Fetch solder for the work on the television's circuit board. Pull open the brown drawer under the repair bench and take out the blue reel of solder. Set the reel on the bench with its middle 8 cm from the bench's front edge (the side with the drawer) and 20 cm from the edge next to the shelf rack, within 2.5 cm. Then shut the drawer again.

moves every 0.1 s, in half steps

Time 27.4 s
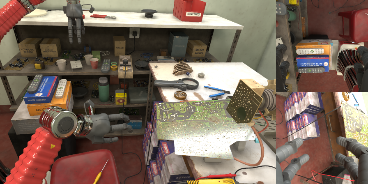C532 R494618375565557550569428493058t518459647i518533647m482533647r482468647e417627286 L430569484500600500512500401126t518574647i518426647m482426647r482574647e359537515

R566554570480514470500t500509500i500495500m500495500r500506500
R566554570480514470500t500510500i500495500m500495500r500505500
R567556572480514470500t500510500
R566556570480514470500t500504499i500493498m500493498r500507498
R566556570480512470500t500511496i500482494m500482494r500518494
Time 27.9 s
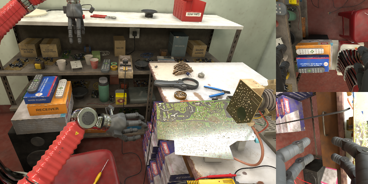C532 R512632393584545531547412501037t518471647i518524646m482524646r482476646e420631307 L430569484500600500512500401126t518574647i518426647m482426647r482574647e359537515

R564552567481512472500t500503500i500501500m500501500r500499500
R550544556486510476500
R534532540490506483500
R520516521494504490500i500504501m500504501
R509504507497502495500 L497496499
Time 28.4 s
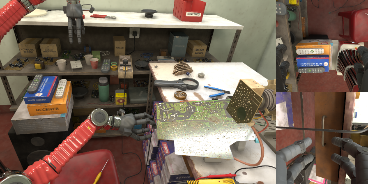C532 R522641403591534521533406508036t518474647i518526647m482526647r482474647e420631325 L430569484500600500512500401126t518574647i518426647m482426647r482574647e359537515

hold
hold
hold
hold
hold
R499494498
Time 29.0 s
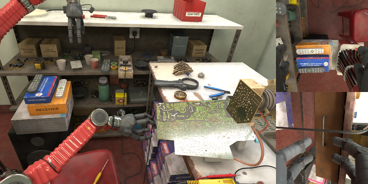C532 R522641403592534521533406508036t518474647i518526647m482526647r482474647e420631325 L430569484500600500512500401126t518574647i518426647m482426647r482574647e359537515

hold
hold
hold
R522504505t500503500i500498500m500498500r500502500
R546512510t500506500i500495500m500495500r500505500
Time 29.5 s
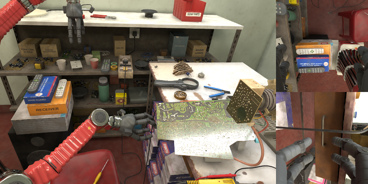C532 R524641404592534521533406508035t518474647i518525647m482525647r482474647e420630326 L430568484500600500512500401126t518574647i518426647m482426647r482574647e359537515

R565518515i500495500m500495500e524460544
R572522515t500503499i500495499m500495499r500505499e527448556
R570520516t500510497i500486496m500486496r500514496e525442564
R558518514t500501500i500498500m500498500r500502500
R548514511t500500501
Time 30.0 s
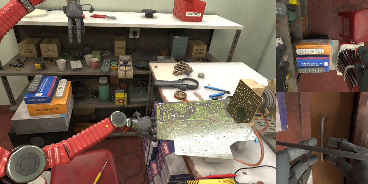C532 R541647408592534521533406508013t518485645i518514645m482514645r482486645e426617341 L430569484500600500512500401126t518574647i518426647m482426647r482574647e359537515

R535510507t500501502i500501502m500501502r500499502
R522506505i500497501m500497501r500503501
Rt500505500
Rt500506500i500495500m500495500r500505500
R499496498t500506500i500495500m500495500r500505500
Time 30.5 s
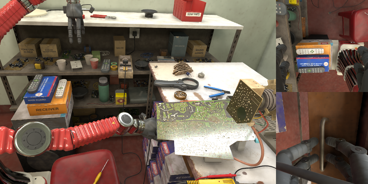C532 R547649409592534522533406508010t518487647i518514647m482514647r482486647e427608352 L430569484500600500512500401126t518574647i518426647m482426647r482574647e359537515

Rt500506500i500495500m500495500r500505500
Rt500506500i500495500m500495500r500505500
Ri500494500m500494500r500506500
Rt500501500i500495500m500495500r500506500
Rt500508496i500489495m500490495r500510495
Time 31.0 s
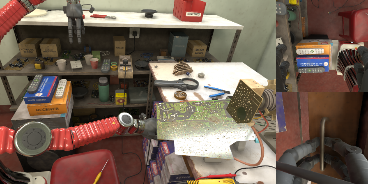C532 R547650409592534521533406508000t518493648i518507648m482507647r482493647e427608352 L430569484500600500512500401126t518574647i518426647m482426647r482574647e359537515

Rt500518489i500476485m500476485r500523485
Rt500527482i500465474m500465474r500534474
Rt500526483m500466475r500534475
Ri500468477r500534476
hold
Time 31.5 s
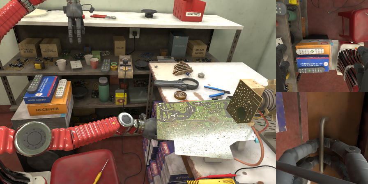C532 R547650409592534521533406508000t518496646i518503644m482505645r482495645e427608352 L430569484500600500512500401126t518574647i518426647m482426647r482574647e359537515

R496494500m500466476
R493494500
R488494500
R484494500
R480496498
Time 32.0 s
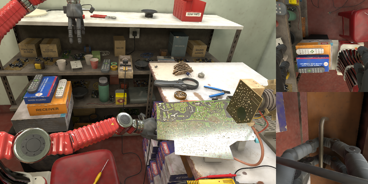C532 R545650409592534521533406508000t518495646i518504645m482505645r482495645e427612348 L430569484500600500512500401126t518574647i518426647m482426647r482574647e359537515

R476496498
R471496499
R466494497
R463494497
R460496496
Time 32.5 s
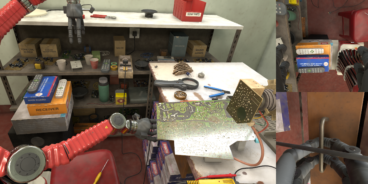C532 R538650408592534521533406508000t518495646i518504645m482505645r482495645e424621340 L430569484500600500512500401126t518574647i518426647m482426647r482574647e359537515

R457496495
R453496496
R453494496
R456494496e487524471
R456496496
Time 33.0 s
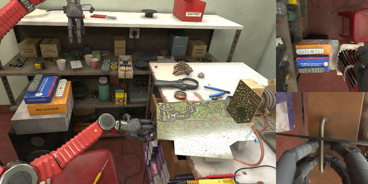C532 R527650406592534521533406508000t518495646i518504645m482505645r482495645e420630332 L430569484500600500512500401126t518574647i518426647m482426647r482574647e359537515

R456494496
R453494496
R456494496
R456494496
R456494496
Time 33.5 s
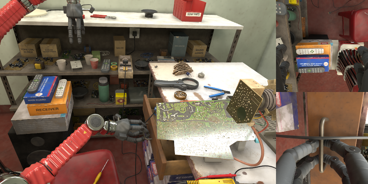C532 R518650405592534521533406508000t518495646i518504645m482505645r482495645e415636326 L430569484500600500512500401126t518574647i518426647m482426647r482574647e359537515

R456494496
R456496496
R453494496e484518482
R453494496e484516482
R455494495i500467476e481516484
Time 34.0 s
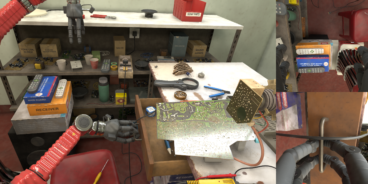C532 R505650404592534521533406508000t518495646i518504645m482505645r482495645e410641321 L430569484500600500512500401126t518574647i518426647m482426647r482574647e359537515

R456494496e480516486
R454494497e480516486
R456494496
R457494495
R460494496
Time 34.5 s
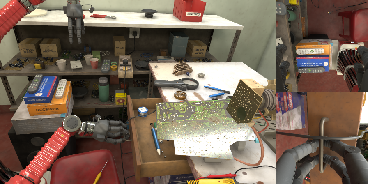C532 R495650402592534521533406508000t518495646i518504645m482505645r482495645e405645317 L430569484500600500512500401126t518574647i518426647m482426647r482574647e359537515

R466494497
R471494499
R478494499
R483494499
R488494500
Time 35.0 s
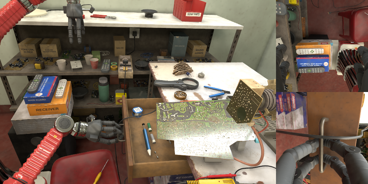C532 R489649402592534521533406508000t518494646i518504645m482505645r482495645e402647316 L430569484500600500512500401126t518574647i518426647m482426647r482574647e359537515

R491494501
hold
hold
hold
hold
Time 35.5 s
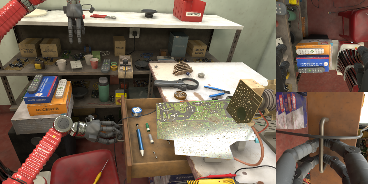C532 R488650401592534521533406508000t518494646i518504645m482505645r482495645e401647316 L430569484500600500512500401126t518574647i518426647m482426647r482574647e359537515

hold
hold
hold
hold
hold
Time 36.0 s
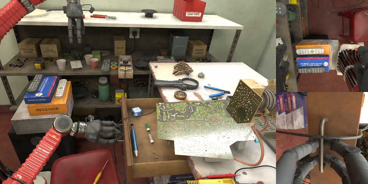C532 R488650401592534521533406508000t518494646i518504645m482505645r482495645e401647316 L430569484500600500512500401126t518574647i518426647m482426647r482574647e359537515

hold
hold
hold
hold
L508506493501500497500t500499500i500501500m500501500r500499500e510508501
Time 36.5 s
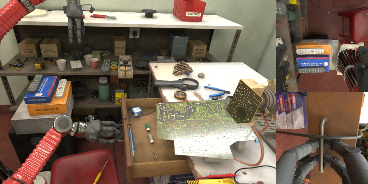C532 R488650401592534521533406508000t518494646i518504645m482505645r482495645e401647316 L430569484500600500512500401126t518574647i518426647m482426647r482574647e359537515

L523516484500500496500t500496500i500504500m500504500r500496500e521512499
L544532471500500493500t500492500i500508500m500508500r500492500
L560544459501500490500t500490500i500510500m500510500r500490500
L571554450502500487500t500490500i500510500m500510500r500490500
L574556448502500487500t500492500i500504500m500504500r500496500
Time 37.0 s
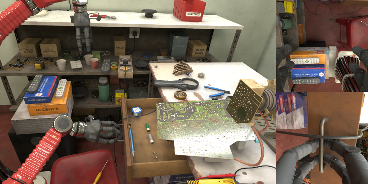C532 R488650401592534521533406508000t518495646i518504645m482505645r482495645e401647316 L443578476506600501512500401110t518563647i518437647m482437647r482563647e368538512

L575554450502500487500i500504500m500504500r500496500
L575554450501500486500t500503501i500505501m500505501r500495501
L577558449501500486500t500493502i500521501m500521501r500479501e556500469
L575556450501500486500t500502500i500501500m500501500r500499500
L577556449501500486500t500499499i500498499m500498499r500502499
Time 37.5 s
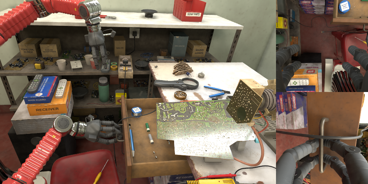C532 R488650401592534521533406508000t518494646i518504645m482505645r482495645e401647316 L464594464517599503513500401089t518556648i518451648m482451648r482549648e384538504

L577556449501500486500t500502499i500491499m500491499r500509499
L575556450501500486500t500499499
L576554447501500486500
L575556450501500486500
L575556450501500486500e560522445
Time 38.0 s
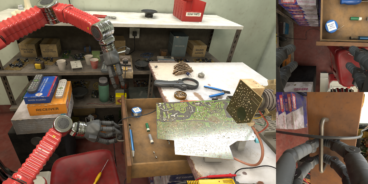C532 R488650401592534521533406508000t518494646i518504645m482505645r482495645e401647316 L485609451527596503513500401099t518558647i518443647m482443647r482557647e400543493

L578556451501500486500
L575554450502500485500
L573554451503500486500
L568550454502500487500
L554536465501500490500
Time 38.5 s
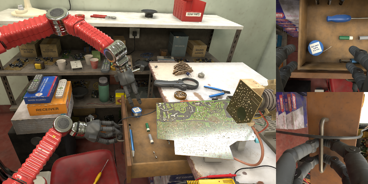C532 R488650401592534521533406508000t518495646i518504645m482505645r482495645e401647316 L505625438537593505513500401099t518558647i518443647m482443647r482557647e415552477

L534522479499500491500
L517508490
hold
L500494500
hold
L498494501
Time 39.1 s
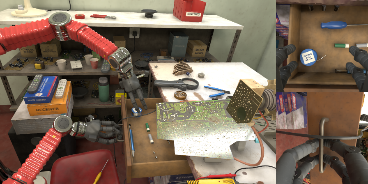C532 R488650401592534521533406508000t518494646i518504645m482505645r482495645e401647316 L510628435541591505513500401099t518558647i518443647m482442647r482557647e417555473

R498492501 L498492501
Re509508499 Le501500502
Re514520501 Le502506503
R498492501e515530502 L497496499e502514508
Re518534506 Le502518511
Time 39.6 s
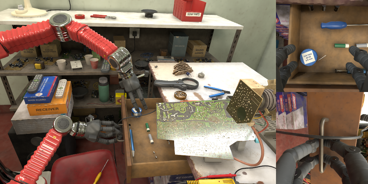C532 R488650402592534521533406508000t518494646i518504645m482505645r482495645e403651316 L510628435541591505512500401099t518558647i518443647m482442647r482557647e418556475

Re519536508 Le502518511
Re517536509 Le503520510
Re517534509 L498494501e503520510
R498494501e517532509 L498496501e504520507
Re514528508 L497498499e503516505
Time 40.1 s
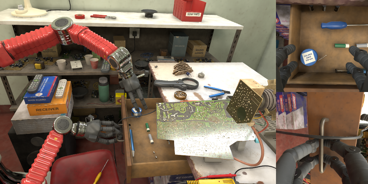C532 R488650402592534521533406508000t518495646i518504645m482505645r482495645e408660318 L510628435541591505513500401099t518558647i518443647m482442647r482557647e418561477

R498494501 L499498498e504512502
Le503508501
hold
hold
hold
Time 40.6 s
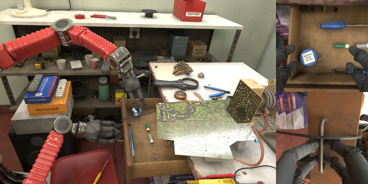C532 R488649402592534521533406508000t518494647i518503645m482505645r482495645e409663319 L510628435541591505513500401099t518558647i518443647m482442647r482557647e419562478

L509512504
L520528509497500499500
L528546511496500500500
L528554511
L524556509497500499500
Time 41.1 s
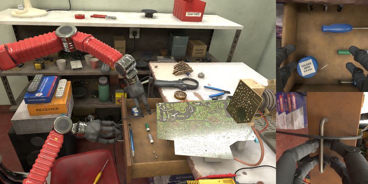C532 R488650402592534521533406508000t518494647i518503645m482505645r482495645e409663319 L515637437540592503512498401099t518558647i518443647m482442647r482558647e422569476

L517554509
L508534502
L499516498
L489504490
L481500484
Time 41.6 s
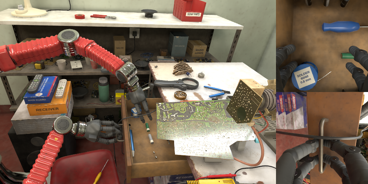C532 R488649402592534521533406508000t518494647i518503645m482505645r482495645e409663319 L517646437540591502512497401099t518558647i518443647m482442647r482558647e423574475

L484496484
L488494491
hold
L495496503
L496496512
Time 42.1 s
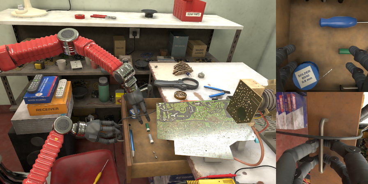C532 R488649402592534521533406508000t518494647i518503645m482505645r482495645e409663319 L515646436541591502512497401099t518558647i518443647m482442647r482558647e423573476

L496496516
L498496513
hold
L498496501
Li500499499
L496496500m500499499
L486504499504502500500i500498499
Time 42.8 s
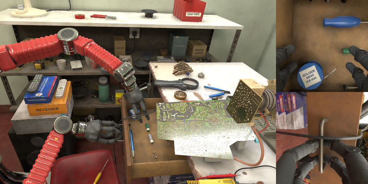C532 R488649402592534521533406508000t518494647i518503645m482505645r482495645e409663319 L514646438541591502512497401098t518558647i518444647m482443647r482558647e422573478

L476512496506502499500t500497500i500501500m500500499r500499500
L474518495504500500500t500494500i500504500m500503500r500496500
L480516498t500491500i500508500m500507500r500493500e498496504
L487510498t500490500i500511500m500510500r500490499
L495502499t500492500i500512500m500511500r500489500
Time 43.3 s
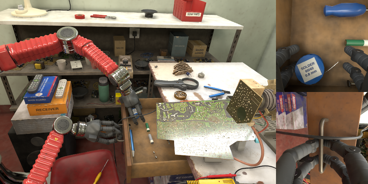C532 R488649402592534521533406508000t518494647i518503645m482505645r482495645e409663319 L510650437541591505512500401079t518547647i518452647m482450646r482549647e421572479

Lt500495500i500512500m500501500r500489500
Lt500496500i500512500r500489500
Lt500496500i500512500m500496500r500488500
Lt500494500i500512500r500488500
Lt500492500i500512500r500488500
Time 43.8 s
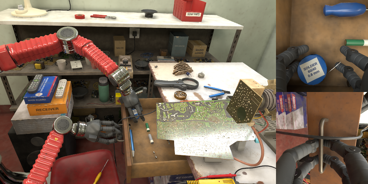C532 R488649402592534521533406508000t518494647i518503645m482505645r482495645e409663319 L510650437541591505512500401054t518540647i518469647m482450646r482533647e421572479

Lt500491500i500505500r500489500
Lt500490500i500505500r500495500
Lt500489500i500503500r500495500
Lt500497499i500507498m500508500r500494498
Lt500489497i500519494m500524499r500480494
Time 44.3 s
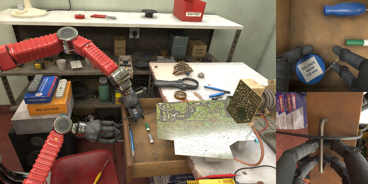C532 R488649402592534521533406508000t518494647i518503645m482505645r482495645e409663319 L510650437541591505512500401033t518527646i518478646m482452646r482523646e421572479

Lt500480493i500533486m500539493r500467486
Lt500474489i500536481m500544487r500462480
Lt500484493i500524487m500537489r500467483
Lt500512505i500476509m500512500r500507502
Lt500513505i500475509m500519500r500508502
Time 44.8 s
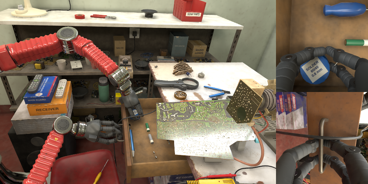C532 R488649402592534521533406508000t518494647i518503645m482505645r482495645e409663319 L510650437541591505512500401000t518512642i518500638m482462646r482518645e421572479

Lt500512505i500476509m500522500r500509503
Li500483505m500521499
Lt500501500i500495501m500517497r500499500
Li500499500m500515497r500494499
Lt500499500i500502499m500513496r500491498
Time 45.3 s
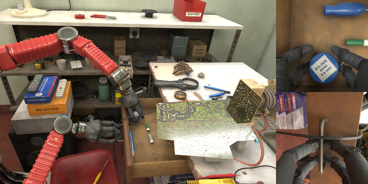C532 R488649402592534521533406508000t518494647i518503645m482505645r482495645e409663319 L510650437541591505512500401032t518524646i518475647m482477648r482534648e421572479

Lr500488498
Li500501500r500486497
L497494499r500485497
L497492499m500511495r500483496
Lr500482496
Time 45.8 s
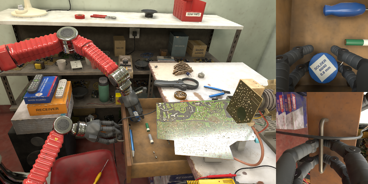C532 R488650402592534521533406508000t518494647i518503645m482505645r482495645e409663319 L510650437541591505512500401031t518523647i518476647m482476648r482532648e421572479

Lr500481496
Lr500480496
Lm500514495r500480495
Lm500516495r500480495
L498494501m500517495r500480495
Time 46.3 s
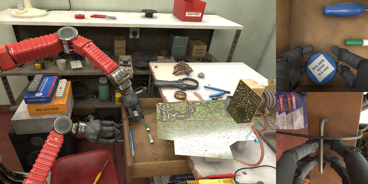C532 R488649402592534521533406508000t518494647i518503645m482505645r482495645e409663319 L510650437541591505512500401031t518523647i518476647m482472647r482528647e421572479

L497484499m500518495r500479494
L497470499m500519494r500479494
L497446499m500520494r500479494
L496424500
L497410502m500521493r500478493
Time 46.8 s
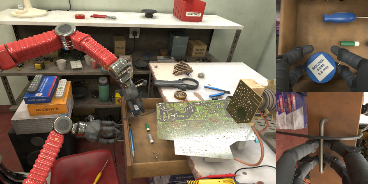C532 R488649402592534521533406508000t518494647i518503645m482505645r482495645e409663319 L509638437541591505512500401031t518523647i518476647m482472647r482527647e419568480

L499408505m500522493
L500428507m500523493r500477493
L499448505
L498472504m500524492r500476492
Lm500525492
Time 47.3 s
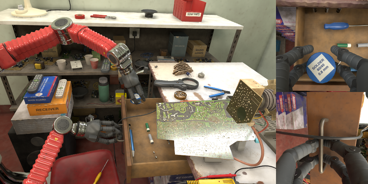C532 R488649402592534521533406508000t518494647i518503645m482505645r482495645e409663319 L509625438541591505512500401031t518523647i518476647m482472647r482527647e417562480

Lr500475492
Lm500526492
L500494500502500499500m500527491r500474491
L501484509502498496500
L503472521502496492500m500528491r500473491
L509456546504494484500m500529490r500472490e478480522
L518444569504494476500e470476532
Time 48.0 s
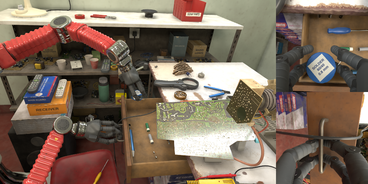C532 R488649402592534521533406508000t518494647i518503645m482505645r482495645e409663319 L510621441544589507514501401031t518523647i518476647m482473647r482527647e415560483

L523444589505492474500m500530489r500471490
L529454599506492475500
L535466605505492478500m500531489r500470489
L539470607504492476500m500532488
L542482605504492476500
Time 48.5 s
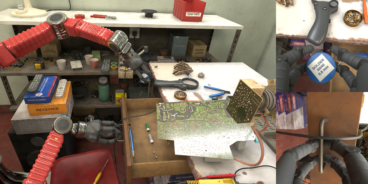C532 R488650402592534521533406508000t518494647i518503645m482505645r482495645e409663319 L520610469563576515521502402031t518523647i518476647m482473647r482527647e407559492

L547486605505492478500m500533488r500469488
L553492599505492478500m500533487e504524507
L559498598506492475500m500534487r500468488e511526498
L568506590506492475500r500467487
L575512581506492475500m500535486
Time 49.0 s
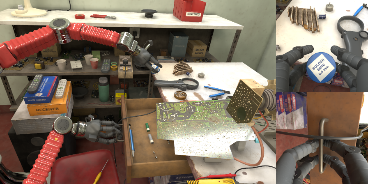C532 R488649402592534521533406508000t518494647i518503645m482505645r482495645e409663319 L535609496576561524529501404031t518523647i518476647m482473647r482527647e409567494

L575518562505494478500r500466487
L569524549505494481500m500536485r500466486
L555528530
L539528514503498493500r500465486
L525524506m500537484r500464485
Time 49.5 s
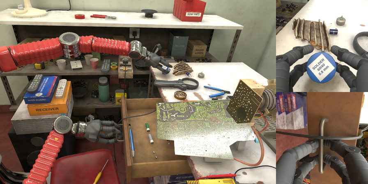C532 R488649402592534521533406508000t518494647i518503645m482505645r482495645e409663319 L551616508581550529533501406031t518523647i518476647m482473647r482527647e421581481

L518522503
L511514503m500538484r500463484
L506510499
L502506499m500538483r500462483
hold
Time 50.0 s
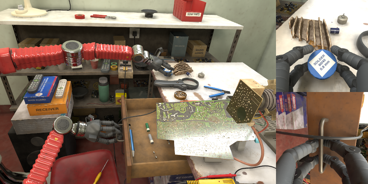C532 R488649402592534521533406508000t518494647i518503645m482505645r482495645e409663319 L554620508582550529533501406031t518523647i518476647m482474647r482527647e426587473

Lr500461482
hold
hold
Lt500503500i500498500m500536484r500463483
Lt500506500i500494500m500532485r500466484
